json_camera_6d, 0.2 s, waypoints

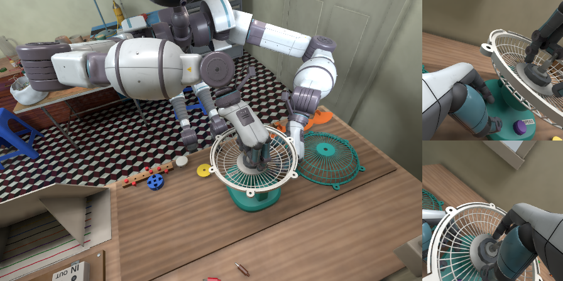R 114 44 597, 11 67 73, 47 61 -64, 41, tips 22 16 153, 22 100 154, 9 54 93. L 187 82 705, -69 61 39, -35 -75 55, 19, tips 21 -31 153, 22 -86 155, 9 -54 93. Base. Camera 1454, -13 -67 -73
{"right": {"position": [0.114, 0.044, 0.597], "rotation": [0.875, -0.417, 0.248, 0.471, 0.611, -0.636], "gripper": 0.041, "thumb": [0.022, 0.016, 0.153], "index": [0.022, 0.100, 0.154], "middle": [0.009, 0.054, 0.093]}, "left": {"position": [0.187, 0.082, 0.705], "rotation": [-0.629, -0.246, -0.737, -0.353, -0.755, 0.553], "gripper": 0.019, "thumb": [0.021, -0.031, 0.153], "index": [0.022, -0.086, 0.155], "middle": [0.009, -0.054, 0.093]}, "base": [0.000, 0.000, 0.000]}

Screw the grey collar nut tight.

{"right": {"position": [0.118, 0.051, 0.596], "rotation": [0.778, -0.526, 0.344, 0.615, 0.522, -0.591], "gripper": 0.041, "thumb": [0.022, 0.015, 0.153], "index": [0.021, 0.100, 0.154], "middle": [0.009, 0.054, 0.093]}, "left": {"position": [0.189, 0.090, 0.714], "rotation": [-0.629, -0.221, -0.746, -0.358, -0.769, 0.530], "gripper": 0.025, "thumb": [0.021, -0.031, 0.153], "index": [0.017, -0.097, 0.155], "middle": [0.009, -0.054, 0.093]}, "base": [0.000, 0.000, 0.000]}
